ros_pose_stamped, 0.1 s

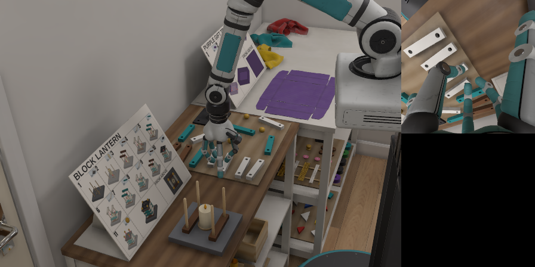R 518 18 81, 0 0 -100, 99 -11 0, 30, tips 0 -23 147, 113 -37 129, 14 19 147, -14 18 147, -112 -37 129. Base. Camera 230 1394 1074, 21 -82 -54, -98 -22 -5
pose: {position: {x: 0.5176, y: 0.0179, z: 0.0815}, orientation: {x: -0.746, y: -0.666, z: -0.001, w: 0.000}}
gripper: {position: 0.0304}
thumb: {thumb_x: 0.0000, thumb_y: -0.0232, thumb_z: 0.1469}
index: {index_x: 0.1127, index_y: -0.0369, index_z: 0.1292}
middle: {middle_x: 0.0139, middle_y: 0.0191, middle_z: 0.1470}
ring: {ring_x: -0.0136, ring_y: 0.0183, ring_z: 0.1468}
little: {little_x: -0.1123, little_y: -0.0366, little_z: 0.1293}
base: {forward: 0.0000, left: 0.0000, turn_left: 0.000}

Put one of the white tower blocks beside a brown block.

pose: {position: {x: 0.5147, y: -0.0060, z: 0.0666}, orientation: {x: -0.743, y: -0.669, z: -0.001, w: 0.000}}
thumb: {thumb_x: 0.0000, thumb_y: -0.0231, thumb_z: 0.1468}
index: {index_x: 0.1126, index_y: -0.0369, index_z: 0.1293}
middle: {middle_x: 0.0147, middle_y: 0.0198, middle_z: 0.1470}
ring: {ring_x: -0.0136, ring_y: 0.0182, ring_z: 0.1468}
little: {little_x: -0.1124, little_y: -0.0366, little_z: 0.1293}
base: {forward: -0.0001, left: 0.0000, turn_left: 0.000}
